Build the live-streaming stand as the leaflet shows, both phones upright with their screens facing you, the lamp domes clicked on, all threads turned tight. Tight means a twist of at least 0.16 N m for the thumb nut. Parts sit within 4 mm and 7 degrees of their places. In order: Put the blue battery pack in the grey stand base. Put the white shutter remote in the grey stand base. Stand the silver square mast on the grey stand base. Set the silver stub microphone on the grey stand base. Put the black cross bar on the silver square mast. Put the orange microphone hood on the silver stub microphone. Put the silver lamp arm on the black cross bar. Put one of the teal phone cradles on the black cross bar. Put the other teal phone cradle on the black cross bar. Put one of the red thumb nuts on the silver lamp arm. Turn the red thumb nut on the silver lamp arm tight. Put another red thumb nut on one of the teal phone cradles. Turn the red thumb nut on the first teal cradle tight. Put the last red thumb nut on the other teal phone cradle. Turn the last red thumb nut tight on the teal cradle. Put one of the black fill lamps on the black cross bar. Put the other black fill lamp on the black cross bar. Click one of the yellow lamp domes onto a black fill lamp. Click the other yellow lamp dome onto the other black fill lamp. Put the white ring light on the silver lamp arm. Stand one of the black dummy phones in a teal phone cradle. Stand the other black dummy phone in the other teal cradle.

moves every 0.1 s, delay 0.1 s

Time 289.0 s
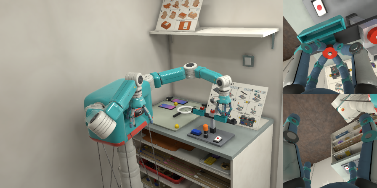C519 R480646571500600500554500584126t500427623i572500623m500572623r428500623e443622518 L611690656500600499410500544021t500518622i518500623m500484622r484500623e572631718

L500496501t500503500i502500500m500497500r497500500
L499491500t500504500i503500500m500497500r496500500
L500486503499500500500t500513500i512500500m500487501r486500500
L503484519497496505500t500510500m500487501
L505486537494491510500
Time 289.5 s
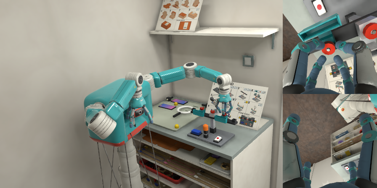C519 R480646571500600500554500584126t500427623i572500623m500572623r428500623e443622518 L612686657500600499410501545034t500526623i524500623m500479622r478500623e572630719

L504493551492486513500r495500500
L500498558491483515500m500497500
L495503559492481515500e485500543
L491506560493479514500
L488508560494478513500
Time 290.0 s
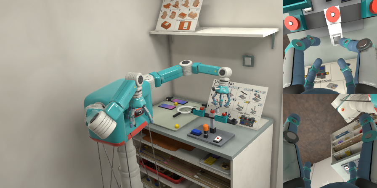C519 R480646571500600500554500584126t500427623i572500623m500572623r428500623e443622518 L612684683479596482404483521051t500532623i533500623m500468623r468500623e566630738

L485510559496478513500
L483511558497478512500
L481511557498477510500
L480511557499476510500
L478512557500476509500
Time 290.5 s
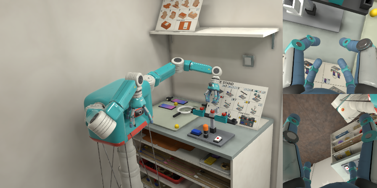C519 R480646571499600500554500584126t500427623i572500623m500572623r428500623e443622518 L603690714470588463409462482051t500532623i533500623m500467623r468500623e552629759

L477512556501476508500
L476512556503476508500
L475512555504476507500
L474512555505475506500
L474511555506475505500
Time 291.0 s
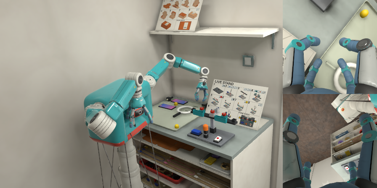C519 R480646571499600500554500584126t500427623i572500623m500572623r428500623e443622518 L591697744476585452434450444051t500532623i533500623m500467623r468500623e537621771

L473511554507476505500
L473511554508476505500
L473510553509477504500e484491505
L472510554511477503500
L472510553512477503500
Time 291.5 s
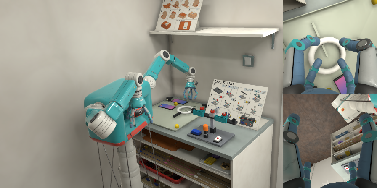C519 R480646571500600500554500584126t500427623i572500623m500572623r428500623e443622518 L576704774490589456472455415051t500532623i533500623m500467623r468500623e527614774

L471510552513477503500
L472509551514477502500
L472508552515478501500
L472507551515479501500
L472508551517479500500
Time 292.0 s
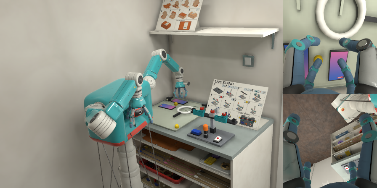C519 R480646571500600500554500584126t500427623i572500623m500572623r428500623e443622518 L561710802501597477515477404051t500532623i533500623m500467623r468500623e522611774

L473508549518479500500
L474507549519480500500
L475507548519481499500
L479508543519483499500
L483508537518485499500
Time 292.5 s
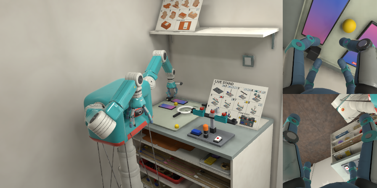C519 R480646571500600500554500584126t500427623i572500623m500572623r428500623e443622518 L545715830503599511551508414051t500532623i533500623m500467623r468500623e523613775

L489511527513489499500
L494512517509493500500
L497508508505497500500
hold
hold
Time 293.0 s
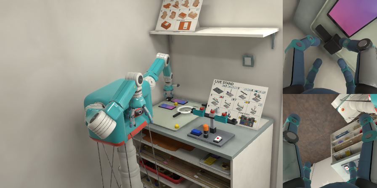C519 R480646571500600500554500584126t500427623i572500623m500572623r428500623e443622518 L540721844499595533566525429051t500532623i533500623m500467623r468500623e528620775

hold
hold
hold
L500501500i499500499m500501500
L500504500499499500500
L501510500i499500500
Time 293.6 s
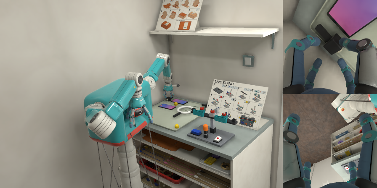C519 R480646571500600500554500584126t500427623i572500623m500572623r428500623e443622518 L539722844499595533566525429051t500532623i532500623m500468623r468500623e528620775

L500515500
L500513500
L499507500
hold
hold
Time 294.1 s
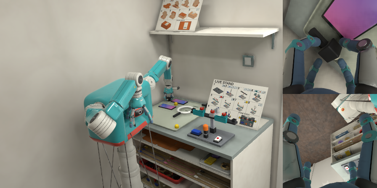C519 R480646571500600500554500584126t500427623i572500623m500572623r428500623e443622518 L539727843499595532566525429050t500532623i532500623m500468623r468500623e532626775

L500499500
hold
Lt500497500i496500500m500504500r504500500
Lt500496500i495500500
Li495500500m500504500r505500500
Lt500496500i495500500m500504500r505500500
Lt500496500i495500500m500504500r505500500
Lt500496500i495500500m500504500r505500500
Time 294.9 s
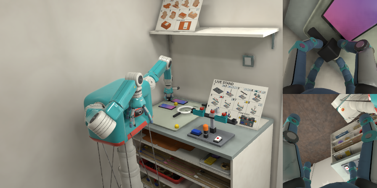C519 R480646571500600500554500584126t500427623i572500623m500572623r428500623e443622518 L540727843499595532566525429040t500527623i526500623m500473623r473500623e532626775

Lt500496500i495500500m500505500r505500500
Lt500496501i499500500m500499500r499500500
Lt500496501m500499500r499500500
Lt500496500i500500499
Lt500496498i493500497m500506498r507500498
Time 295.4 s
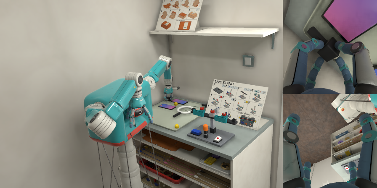C519 R480646571500600500554500584126t500427623i572500623m500572623r428500623e443622518 L540727843499595532566525429034t500521624i524500624m500474623r474500624e532626775

Lt500489494i480500491m500519492r520500492
Lt500481489i470500483m500530484r530500484
Lt500485492i475500487m500524488r524500488
Lt500486493i476500488m500522489r523500489
L499496500m500522490
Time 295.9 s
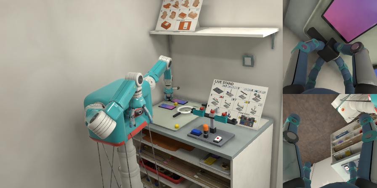C519 R480646571500600500554500584126t500427623i572500623m500572623r428500623e443622518 L540727843499595532566525429029t500519622i522500623m500476622r476500623e532626775

L499492500
L500486500
L500482500
L500487501
hold
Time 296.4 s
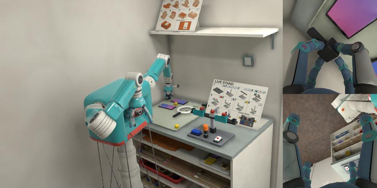C519 R480646571500600500554500584126t500427623i572500623m500572623r428500623e443622518 L540722843499595532566525429029t500519622i522500623m500476623r476500623e529621775

L500499500
hold
hold
L504494493496504503500
L511490484492509507500
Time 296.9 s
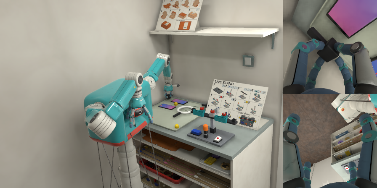C519 R480646571500600500554500584126t500427623i572500623m500572623r428500623e443622518 L540721843498595531565525429029t500519622i522500623m500476623r476500623e529620775

L518488472488515510500
L524488462484519513500
L527487456483521514500
L527486453484523515500t500485492i475500487m501524488r524500487
L526485451485524514500t500486493i477500488m501522489r523500488
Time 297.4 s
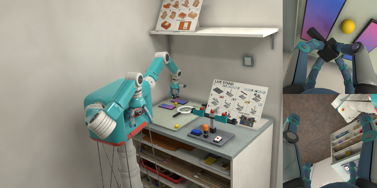C519 R480646571500600500554500584126t500427623i572500623m500572623r428500623e443622518 L552715824484598508534513407029t500519622i522500623m500476623r476500623e527616774

L525486451486523513500t500484491i474500486m501525487r526500486
L525486449487524513500t500486493i477500489m501522489r523500489
L525485448489525513500m501522489
L525484448490526512500m501522489
L525484448491527511500m501522489
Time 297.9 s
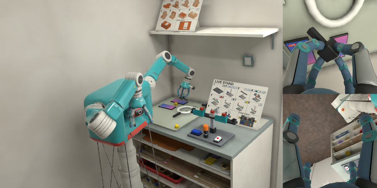C519 R480646571500600500554500584126t500427623i572500623m500572623r428500623e443622518 L566707796462592498486493401029t500519622i522500623m500476622r477500623e530617773

L525484448493527510500m502522489
L525483448495527509500m502522489
L524483447496528508500m502522489
L524483447497528508500m502522489
L524483448499528506500m502522489
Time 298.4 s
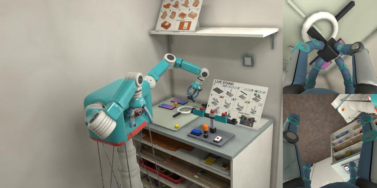C519 R480646571500600500554500584126t500427623i572500623m500572623r428500623e443622518 L580698768449585513441477423029t500519622i522500623m500476622r477500623e539623770

L524483448500528505500m502522489
L524483448501528504500m502522489
L523483448503528502500m502522489
L522484450504526501500m502522489e526502467
L520485452504525500500m502522489e525492463
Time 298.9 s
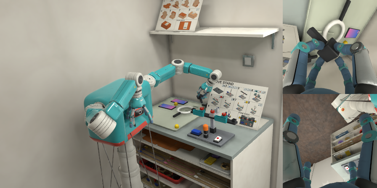C519 R480646571500600500554500584126t500427623i572500623m500572623r428500623e443622518 L594689740458581542411473463029t500519622i522500623m500476622r477500623e554633758

L520484452505525498500m502522489e521486462
L520485451505525497500m502522489e520487459
L520486451506525496500m502522489e517490459
L519487450507525495500m502522489e515489456
L517487449507524494500m503522489e510482455
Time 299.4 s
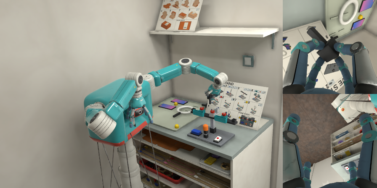C519 R480646571500600500554500584126t500427623i572500623m500572623r428500623e443622518 L607681714487576564402479505029t500519622i522500623m500476622r477500623e566627737

L516487449507523493500m503522489e507479452
L514488450508522491500m503522489e503479451
L513489450508522490500m503522489e499479450
L512490449508522490500m503522489e495481450
L510491449508521489500m503522489e494488452
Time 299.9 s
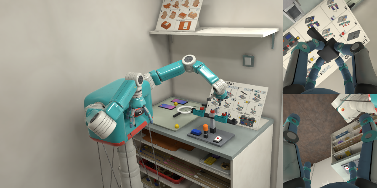C519 R480646571499600500554500584126t500427623i572500623m500572623r428500623e443622518 L617675687528564572411489544029t500519622i522500623m500476622r477500623e570616711

L507493449509520488500m503522489e495499458
L505495450508520487500m503522489e495504461
L503498450508520486500m503522489
L500499451508519485500m503522489
L497502455507517486500m503522489
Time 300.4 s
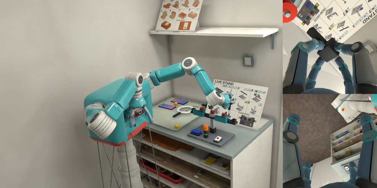C519 R480646571499600500554500584126t500427623i572500623m500572623r428500623e443622518 L621673659567540563432499573029t500519622i522500623m500476622r477500623e567615687

L495506461506514487500m503522489
L495510472504510490500m503522489
L496511482503507493500m503522489
L497506491502504497500m503522489
Lm504522489
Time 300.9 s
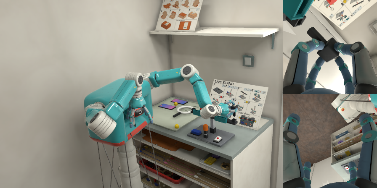C519 R480646571500600500554500584126t500427623i572500623m500572623r428500623e443622518 L620677642584521550448502586029t500519622i522500623m500476622r477500623e563622672

Lt501486493m504522489
Lt501486493m504522489
Lt501486493m504522489
Lt501486493m504522489
L499500501t501486493m504522489
L499503501500501500500t501486493m504522489
L498505501t501486493m504522489
L499505500t501486493m504522489
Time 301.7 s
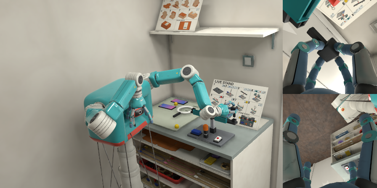C519 R480646571500600500554500584126t500427623i572500623m500572623r428500623e443622518 L620678642584521549449502586029t500519622i522500623m500476622r477500623e563623672

L499505500t501486493m504522489
L499505501t501486493m504522489
L499505501t501486493m504522489
L500506501t501486493m504522489
L500506501t501486493m504522489
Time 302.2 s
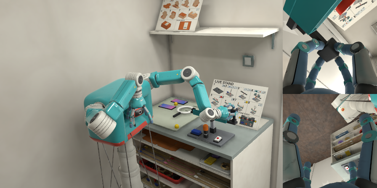C519 R480646571500600500554500584126t500427623i572500623m500572623r428500623e443622518 L620682642585521549449502586029t500519622i522500623m500476622r477500623e563625671

L499505501t501486493m504522489
L499504501t501486493m504522489
L500504501t501486493m504522489
L500503501t501486493m504522489
L500500501499499500500t501486493m504522489
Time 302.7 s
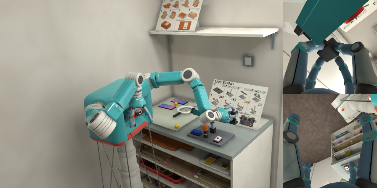C519 R480646571500600500554500584126t500427623i572500623m500572623r428500623e443622518 L620685642585521549449502586029t500519622i522500623m500476622r477500623e563628670

Lt501486493m504522489
Lt501486493m504522489
Lt501486493i476500489m504522489
Lt501486493m504522489
Lt501490495i482500492m502517492r517500492
L498498500t500496499i494500498m501506498r506500498
Lt500501500i501500500m500499500r499500500
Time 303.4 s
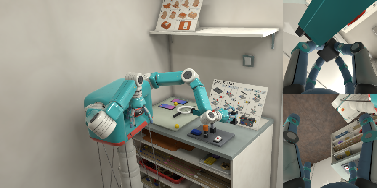C519 R480646571500600500554500584126t500427623i572500623m500572623r428500623e443622518 L620686642584521550449502586030t500519622i522500623m500476623r476500623e563628670

Lt500502500i502500500m500498500r498500500
L498498500t500503500i503500500m500497500r497500500
Lt500504500i504500500m500497500r496500500
L497498499t500511500i509500500m500491500r491500500
L496498498m500494500r494500500
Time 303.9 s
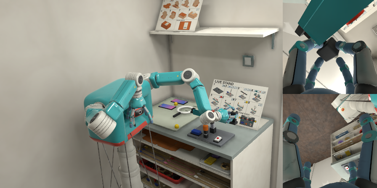C519 R480646571500600500554500584126t500427623i572500623m500572623r428500623e443622518 L620686642584521550449502586039t500524623i527500623m500472623r472500623e563628670

L493497497t500507500m500495500r496500500
L489496495t500503500
L484495493r499500500
L482495491
L483495491
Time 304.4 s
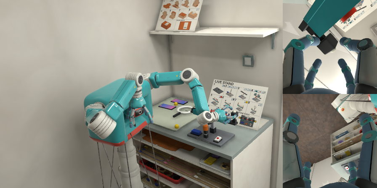C519 R480646571500600500554500584126t500427623i572500623m500572623r428500623e443622518 L614684639584521550449502586054t500533623i534500623m500466623r466500623e562627668

L489496495
hold
hold
hold
L496494504492496499500t500496500i495500500m500504500r504500500
L493489510483490499500r505500500
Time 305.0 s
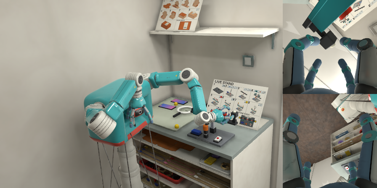C519 R480646571500600500554500584126t500427623i572500623m500572623r428500623e443622518 L611684637584521550449502586054t500533623i534500623m500466623r466500623e560626666

L493485520474484498500t500496500m500505500e507480521
L493484529469479497500t500495499i492500498m500508498r508500498e508476527
L492485533468475495500t500499500i499500500m500502500r501500500e506473529
L492488535469472494500e507479532
L492490536471470493500m500498501e507483535
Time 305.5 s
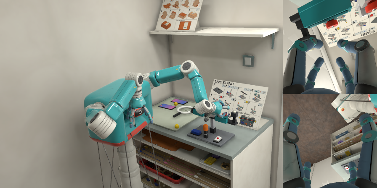C519 R480646571499600500554500584126t500427623i572500623m500572623r428500623e443622518 L607678648568543559427541555041t500527622i526500622m500473622r473500622e563616678

L492492538473469492500e504482535
L492493538475468491500e503485536
L491494538477466491500e504491539
L491497538479465490500e503495540
L491498539481464489500
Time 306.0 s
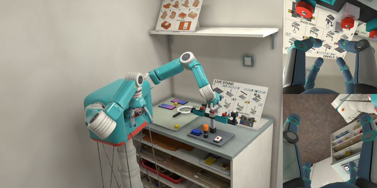C519 R480646571500600500554500584126t500427623i572500623m500572623r428500623e443622518 L601675668540566564425563481043t500528623i528500623m500472623r471500623e566607698

L491499539483463489500
L491500539485462489500
L491502540487461489500
L491503540489460489500
L492505540491460488500e491501539
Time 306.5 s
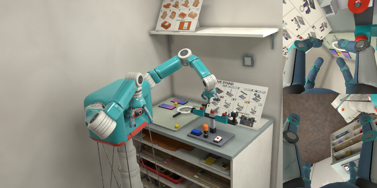C519 R480646571500600500554500584126t500427623i572500623m500572623r428500623e443622518 L596675689511580559474559424043t500528623i528500623m500472623r471500623e565607721

L492506540492459488500
L492506539494458489500
L493507540496458489500
L494508540497458489500
L494509539498457489500
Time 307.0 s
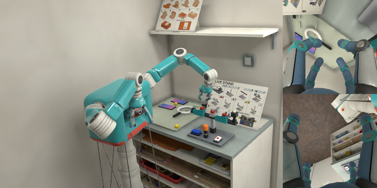C519 R480646571500600500554500584126t500427623i572500623m500572623r428500623e443622518 L591679710487588546549546426043t500528623i528500623m500472623r471500623e558610742

L495510539499456489500
L496511539500456490500
L497512539502456491500
L498512539503456491500
L500513537503456491500
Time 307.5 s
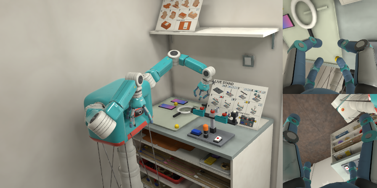C519 R480646571500600500554500584126t500427623i572500623m500572623r428500623e443622518 L588686731473592528595531489043t500528623i528500623m500472623r471500623e548616759

L501514537504456491500
L503515537504456491500
L504515536505456491500
L506516535505456492500
L508517534505456492500
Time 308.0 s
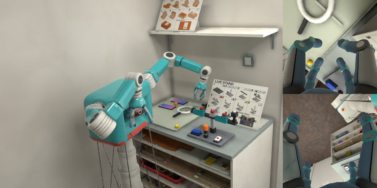C519 R480646571500600500554500584126t500427623i572500623m500572623r428500623e443622518 L589695750473596511574514566043t500528623i528500623m500472623r471500623e539620768

L511518533505456492500
L513518533505456492500
L517518532505456492500
L520519530504457492500
L524520527504457491500
